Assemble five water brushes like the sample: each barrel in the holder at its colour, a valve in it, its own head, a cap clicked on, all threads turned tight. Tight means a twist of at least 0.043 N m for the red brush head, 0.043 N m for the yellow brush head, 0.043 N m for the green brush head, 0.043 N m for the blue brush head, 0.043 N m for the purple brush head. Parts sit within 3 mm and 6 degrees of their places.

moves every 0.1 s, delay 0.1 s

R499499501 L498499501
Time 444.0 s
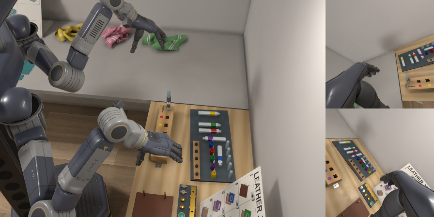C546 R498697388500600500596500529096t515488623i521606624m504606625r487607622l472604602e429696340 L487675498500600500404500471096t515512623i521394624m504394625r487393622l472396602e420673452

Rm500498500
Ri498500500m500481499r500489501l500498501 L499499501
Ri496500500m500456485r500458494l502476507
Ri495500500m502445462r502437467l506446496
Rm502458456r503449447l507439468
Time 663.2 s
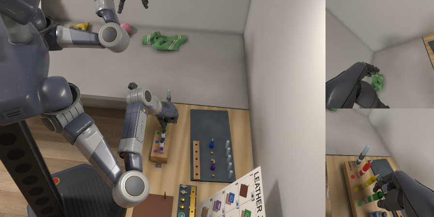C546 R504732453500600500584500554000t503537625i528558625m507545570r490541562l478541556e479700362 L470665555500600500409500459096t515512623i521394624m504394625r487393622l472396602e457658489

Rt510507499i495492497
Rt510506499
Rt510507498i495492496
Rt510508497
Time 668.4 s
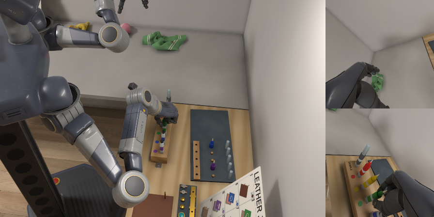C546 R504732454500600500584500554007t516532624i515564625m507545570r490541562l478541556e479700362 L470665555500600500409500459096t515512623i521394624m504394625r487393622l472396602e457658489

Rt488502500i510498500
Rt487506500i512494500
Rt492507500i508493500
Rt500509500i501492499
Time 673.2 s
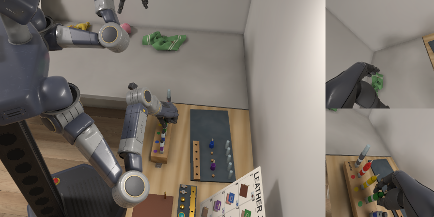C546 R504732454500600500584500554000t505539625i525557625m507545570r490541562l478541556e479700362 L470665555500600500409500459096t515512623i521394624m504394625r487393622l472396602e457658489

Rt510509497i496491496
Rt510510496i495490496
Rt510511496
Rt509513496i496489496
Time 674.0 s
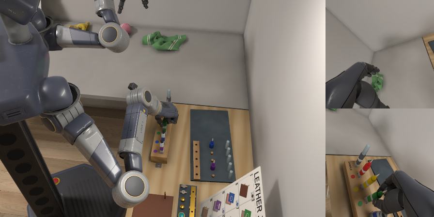C546 R504732453500600500584500554004t517534625i515561625m507545570r490541562l478541556e479700362 L470665555500600500409500459096t515512623i521394624m504394625r487393622l472396602e457658489

Rt498496500i500505500
Rt494498500i504503500
Rt489501500i510499500
R499500500t486505500i512495500
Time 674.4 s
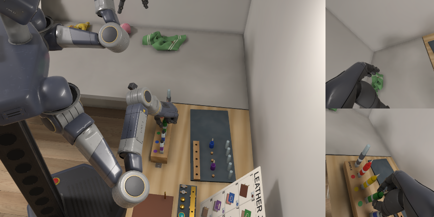C546 R504732454500600500584500554010t515530625i516566625m507545570r490541562l478541556e479700362 L470665555500600500409500459096t515512623i521394624m504394625r487393622l472396602e457658489

Rt490507500i509493500
Rt498509499i502492499
Rt506511498i496489497
Rt510512498i494488496
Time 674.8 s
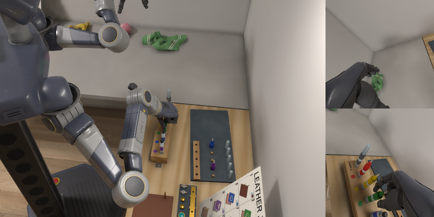C546 R504733453500600500584500554000t502536625i528559625m507545570r490541562l478541556e478701362 L470665555500600500409500459096t515512623i521394624m504394625r487393622l472396602e457658489

Rt511507499i496492497
Ri496492497
Rt510507498i496492497
Rt510508498
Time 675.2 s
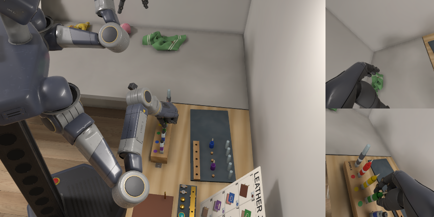C546 R504733454500600500584500554000t507539625i525558625m507545570r490541562l478541556e478701362 L470665555500600500409500459096t515512623i521394624m504394625r487393622l472396602e457658489

Rt510509497i496491496
Rt510510496i496490496
Ri496490496
Rt508512496i497489496
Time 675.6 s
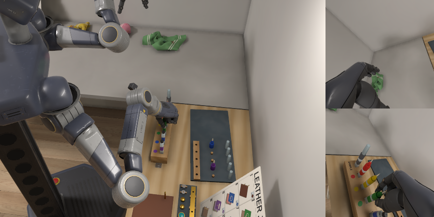C546 R504733453500600500584500554002t511536625i520560625m507545570r490541562l478541556e478701362 L470665555500600500409500459096t515512623i521394624m504394625r487393622l472396602e457658489

hold
Rt502499500i498502500
Rt501496499i499506500
Rt501495499i499506500
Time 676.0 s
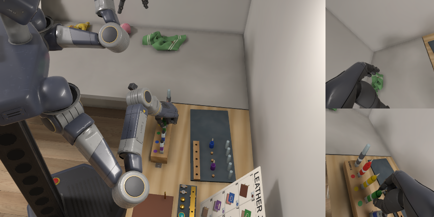C546 R504733453500600500584500554003t516534625i516560625m507545570r490541562l478541556e478701362 L470665555500600500409500459096t515512623i521394624m504394625r487393622l472396602e457658489

Rt497496500i502504500
Rt492499500i508500500
Rt487504500i512496500
Rt488507500i511494500
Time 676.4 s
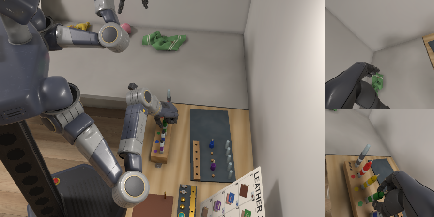C546 R504733454500600500584500554011t513529624i518566625m507545570r490541562l478541556e478701362 L470665555500600500409500459096t515512623i521394624m504394625r487393622l472396602e457658489

Rt494508500i505493500
Rt503510499i498491498
Rt509512499i494488497
Rt512508499
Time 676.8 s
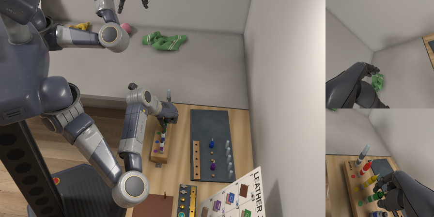C546 R504733453500600500584500554000t503538624i527558625m507545570r490541562l478541556e478701362 L470665555500600500409500459096t515512623i521394624m504394625r487393622l472396602e457658489

Ri496492497
hold
Rt509509497i496491496
Rt509510497i495490496
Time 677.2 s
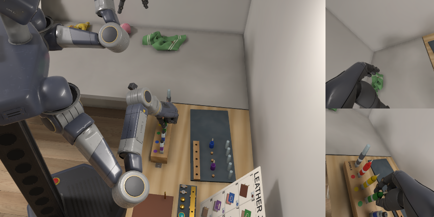C546 R504733453500600500584500554000t508537625i525558625m507545570r490541562l478541556e478701362 L470665555500600500409500459096t515512623i521394624m504394625r487393622l472396602e457658489

Rt510510496i495490496
Rt510511496i496489496
Rt509513495i497489496
hold
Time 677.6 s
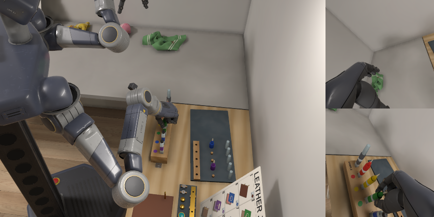C546 R504733453500600500584500554004t512534625i519560625m507545570r490541562l478541556e478701362 L470665555500600500409500459096t515512623i521394624m504394625r487393622l472396602e457658489

Rt502500499i498501500
Rt500498500i499503500
Rt500496500i499505500
Rt498497500i500504500
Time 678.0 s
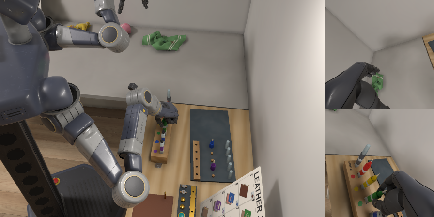C546 R504733453500600500584500554006t517532625i516562626m507545570r490541562l478541556e478701362 L470665555500600500409500459096t515512623i521394624m504394625r487393622l472396602e457658489

Rt493498500i505502500
Rt488502500i510498500
Rt487506500i512494500
Rt492507500i508493500
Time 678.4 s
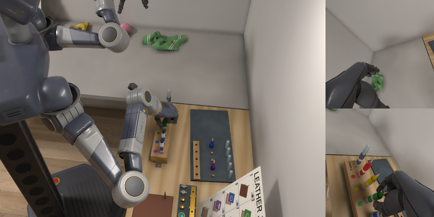C546 R504733453500600500584500554010t510530625i521565626m507545570r490541562l478541556e478701362 L470665555500600500409500459096t515512623i521394624m504394625r487393622l472396602e457658489

Rt500509499i501492498
Rt507512498i495489497
Rt510512498i494488496
Rt511507499i496492498
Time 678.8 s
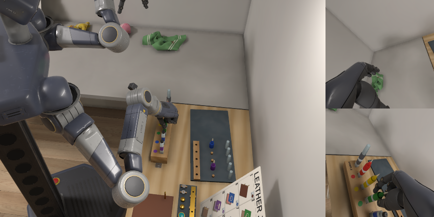C546 R504733453500600500584500554000t504539624i526557625m507545570r490541562l478541556e478701362 L470665555500600500409500459096t515512623i521394624m504394625r487393622l472396602e457658489

Ri496492497
Rt510508498
Rt510509497i496491496
Ri496490496
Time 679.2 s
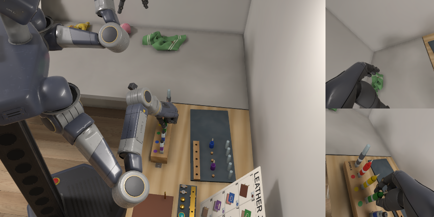C546 R504733454500600500584500554000t507537625i524559626m507545570r490541562l478541556e478701362 L470665555500600500409500459096t515512623i521394624m504394625r487393622l472396602e457658489

Rt510511496i495489496
Rt510512496
hold
Ri500488496
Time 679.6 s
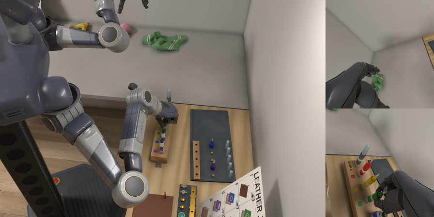C546 R504733453500600500584500554003t513534625i518561626m507545570r490541562l478541556e478701362 L470665555500600500409500459096t515512623i521394624m504394625r487393622l472396602e457658489

Rt501499499i498502499
Rt501496499i498505499
Rt501496500i499505500
R499500501t496497500i503503500
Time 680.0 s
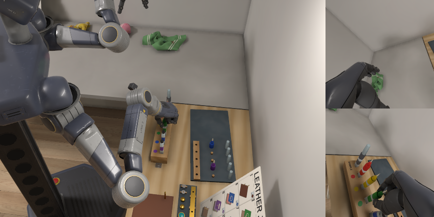C546 R504733453500600500584500554006t515532625i515563625m507545570r490541562l478541556e478701362 L470665555500600500409500459096t515512623i521394624m504394625r487393622l472396602e457658489

Rt490500500i508499500
Rt487504500i512496500
Rt489506500i511494500
Rt496508500i504493500
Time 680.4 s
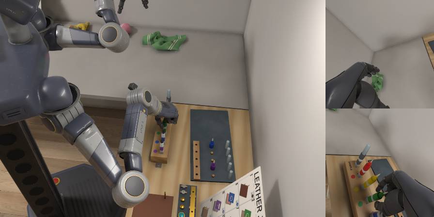C546 R504733454500600500584500554008t507531625i523564625m507545570r490541562l478541556e478701362 L470665555500600500409500459096t515512623i521394624m504394625r487393622l472396602e457658489

Rt505511499i498490498
Rt510513498i494487496
Rt511508499i495491497
hold
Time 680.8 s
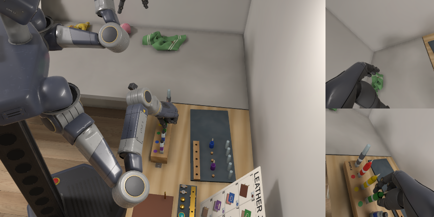C546 R504733454500600500584500554000t504539625i527557625m507545570r490541562l478541556e478701362 L470665555500600500409500459096t515512623i521394624m504394625r487393622l472396602e457658489

Rt510507498i495492497
Rt510508497
Rt511509497i495491496
Rt511510496i495491496
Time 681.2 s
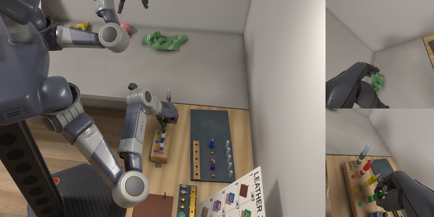C546 R504733454500600500584500554000t506537625i523558625m507545570r490541562l478541556e478701362 L470665555500600500409500459096t515512623i521394624m504394625r487393622l472396602e457658489

Rt512511496i496490496
Ri497490496
Rt511513496
Rt508513497
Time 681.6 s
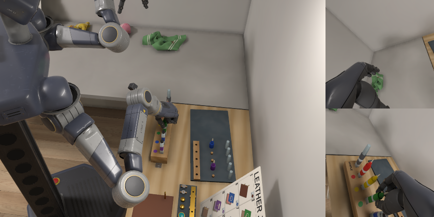C546 R504733454500600500584500555003t509534624i518560625m507545570r490541562l478541556e478701362 L470665555500600500409500459096t515512623i521394624m504394625r487393622l472396602e457658489

Rt505505498i500496498
Rt504497500i499505500
Rt504493500i499507501
hold
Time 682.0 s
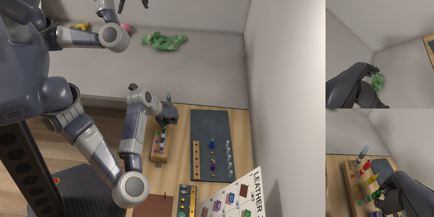C546 R504733453500600500584500554002t513535624i516559624m507545570r490541562l478541556e478701362 L470665555500600500409500459096t515512623i521394624m504394625r487393622l472396602e458658488

Rt501497500
Rt499499500
hold
Rt500499500
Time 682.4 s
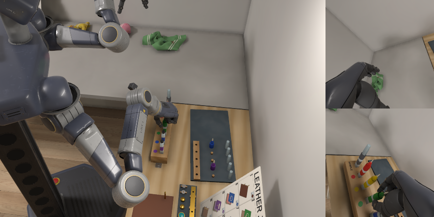C546 R504733454500600500584500554011t516529624i515565625m507545570r490541562l478541556e478701362 L470665555500600500409500459096t515512623i521394624m504394625r487393622l472396602e457658489

Rt499499500m499499504r500500502l500500501
Rr500498503l500498503
Rr500499503
Rt500498500i500502500l501499502
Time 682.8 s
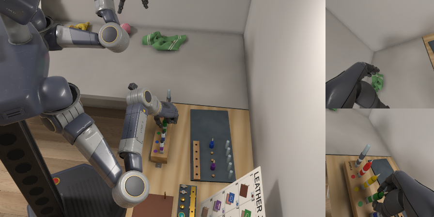C546 R504733454500600500584500554011t515528624i515566625m506544573r491540564l478539558e478701362 L470665555500600500409500459096t515512623i521394624m504394625r487393622l472396602e457658489

Rm500500501r499500501
R498497500i500501500
R498490500r500500501
R499483500
R500476500e511485503
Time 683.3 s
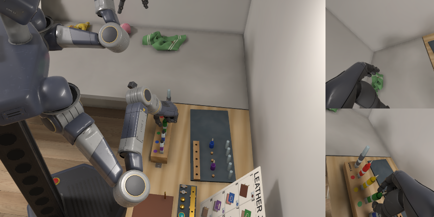C546 R504730454500600500584500554014t515527624i515567625m506544574r490540566l479539559e479700363 L470665555500600500409500459096t515512623i521394624m504394625r487393622l472396602e457658489

R504471499e512481503
R516471497500499500500
R529480494
R539496492500498500500
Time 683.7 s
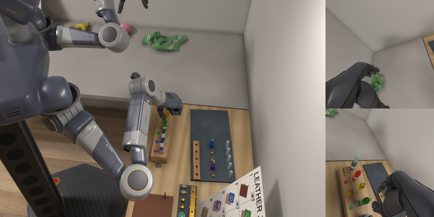C546 R509719453500600500583500555014t515527624i515567625m506544574r490540566l479539559e483693363 L470665555500600500409500459096t515512623i521394624m504394625r487393622l472396602e457658489

R544510491
R544518491500498499500e496505498
R542523491500498499500e498504501
R541525491
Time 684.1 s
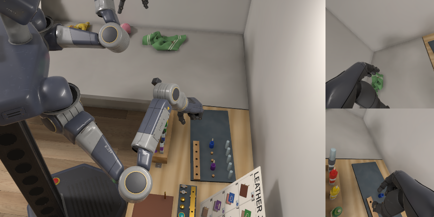C546 R528724449500600500582500557014t515527624i515567625m506544574r490540566l479539559e482693362 L470665555500600500409500459096t515512623i521394624m504394625r487393622l472396602e457658489

R540526492500498499500
R539528493
R534526493500499499500
R525520495500499499500
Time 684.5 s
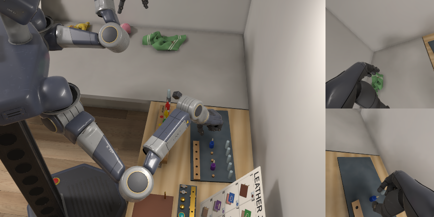C546 R546735445500600500581500559014t515527624i515567625m506544574r490540566l479539559e482697364 L470665555500600500409500459096t515512623i521394624m504394625r487393622l472396602e457658488

R515512497
R506505499
hold
R498499501
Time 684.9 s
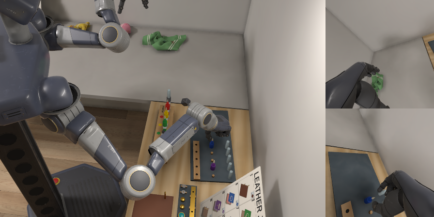C546 R552740444500600500580500560014t515527624i515567625m506544574r490540566l479539559e483699367 L470665555500600500409500459096t515512623i521394624m504394625r487393622l472396602e457658488

hold
R498502501
R498508501e500501501
R498515501e499504501
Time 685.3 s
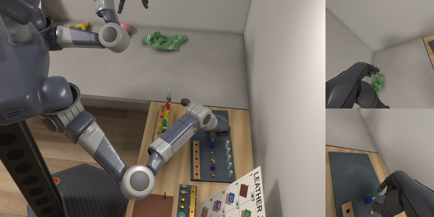C546 R552741444500600500580500560014t515527624i515567625m506544574r490540566l479539559e483699367 L470665555500600500409500459096t515512623i521394624m504394625r487393622l472396602e457658488

R499520500
R499522500
R499519500
R499515500500500500500
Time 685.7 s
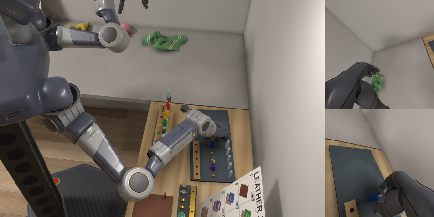C546 R552750444500600500580500560014t515527624i515567625m506544574r490540566l479539559e481702367 L470665555500600500409500459096t515512623i521394624m504394625r487393622l472396602e457658489

R498511501
R498506501
R499502500
hold
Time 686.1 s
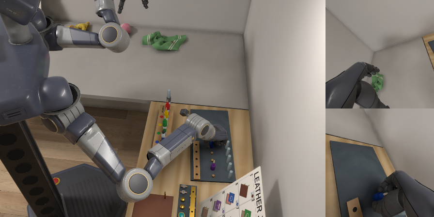C546 R552754444500600500580500560014t515527624i515567625m506544574r490540566l479539559e480705368 L470665555500600500409500459096t515512623i521394624m504394625r487393622l472396602e457658489

hold
Rt500504500i500495500
hold
Rt500504500i500494500
Rt500504500i501494500
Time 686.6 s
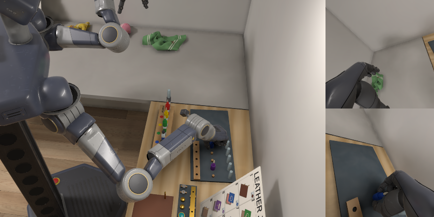C546 R552754444500600500580500560009t515529624i515564626m506544574r490540566l479539559e480705368 L470665555500600500409500459096t515512623i521394624m504394625r487393622l472396602e457658489

Ri501494500
Rt500501500i500497499
Rt500505499i500494498m500500499r500500499
Rt501510497i501491496m500500497r500500497l500500497
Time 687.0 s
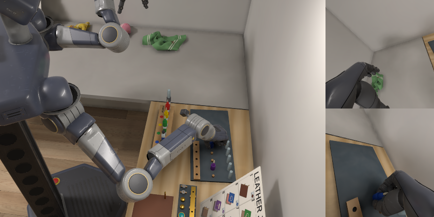C546 R552754444500600500580500560006t515530625i516560626m506544574r490540566l479539559e480705368 L470665555500600500409500459096t515512623i521394624m504394625r487393622l472396602e457658489

Rt501512496i502490496
Rt502513496i502489496m500500497r500500497l501500497
Ri502489497m500500497r500500497l501501498
Rm500500497r500500497l501501498
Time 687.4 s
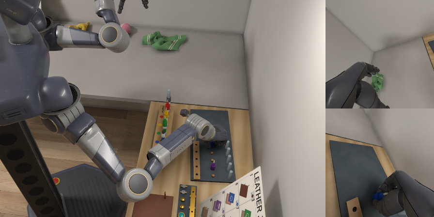C546 R552754444500600500580500560005t515532624i516559625m506544571r490540563l479539556e480705368 L470665555500600500409500459096t515512623i521394624m504394625r487393622l472396602e457658489

Rm500500497r500500497l500500498
R499497501t501511497m500500497r500500497l500500498
R499491501
R495484500m500500497r500501497l500501498
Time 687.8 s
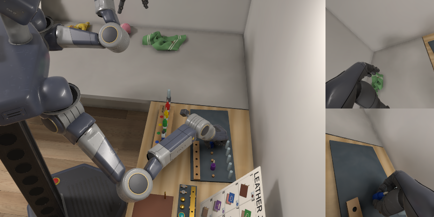C546 R552754444500600500580500560005t515532624i516560626m506544568r491540560l479540554e480705368 L470665555500600500409500459096t515512623i521394624m504394625r487393622l472396602e457658489

R487477499e500491492
R477472498500501500500m500500497e496491488
R467470498500502500500t502512497r499501499l500501499e492493485
R459470498500502500500e490495485
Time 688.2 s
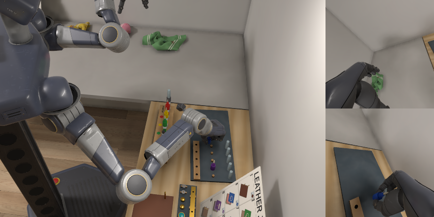C546 R547745444500600500580500559005t515532624i516559626m506544565r491541557l479541552e479702365 L470665555500600500409500459096t515512623i521394624m504394625r487393622l472396602e457658489

R455472498e490495486
R454474498500502501500m500501499r500502499e490496488
R453477499500502501500e491498490
R452479500500502500500e493497492
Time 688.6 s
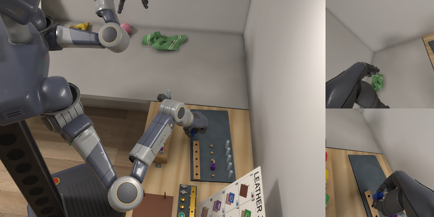C546 R528733442500600500582500557005t515532624i516560626m506544563r490542556l478542551e474700358 L470665555500600500409500459096t515512623i521394624m504394625r487393622l472396602e457658489

R451482500499502500500e495497494
R455487501e498498498
R465493502500501501500e499500499
R477497502
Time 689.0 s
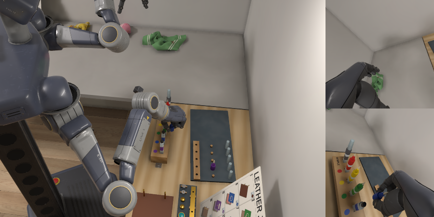C546 R508725442501600500584499555005t515532624i516560626m506545563r490543556l478542551e471699355 L470665555500600500409500459096t515512623i521394624m504394625r487393622l472396602e457658489

R489498501
R496499500
hold
hold
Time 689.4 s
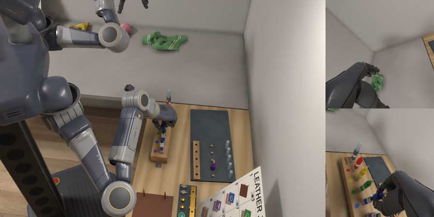C546 R503725443500600500584500554005t515532624i516560626m506545563r490543556l478542551e471700354 L470665555500600500409500459096t515512623i521394624m504394625r487393622l472396602e457658489

R499500501
R499503501
R499505500
R500505499
R499505500
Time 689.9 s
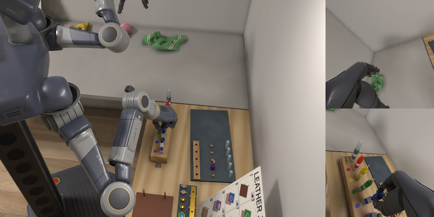C546 R503726443500600500584500554005t515532624i516560626m506545563r490543556l478542551e470700354 L470665555500600500409500459096t515512623i521394624m504394625r487393622l472396602e457658489

R499505501
R499504500t503511496
R499504500
R498504500
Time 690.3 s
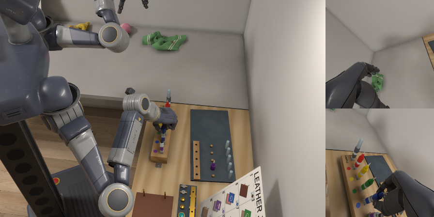C546 R503729442500600500584500554005t516532624i516560626m506545563r490543556l478542551e469702354 L470665555500600500409500459096t515512623i521394624m504394625r487393622l472396602e457658489

R499505500
R499505500
R499505501
R499503501
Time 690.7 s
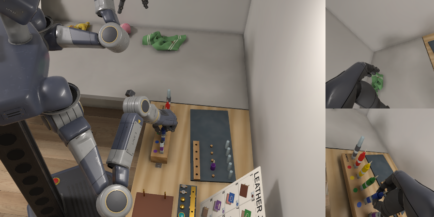C546 R503731442500600500584500554005t517532624i516560626m506545563r490543556l478542551e467703354 L470665555500600500409500459096t515512623i521394624m504394625r487393622l472396602e457658489

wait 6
Rt500511497
Rt501512497
Rt500501499i500499499m500500502r500500501l500500501
Rt500495500i500505500r500499502l500499502
Rt498496500i503504500m500500503r500499503
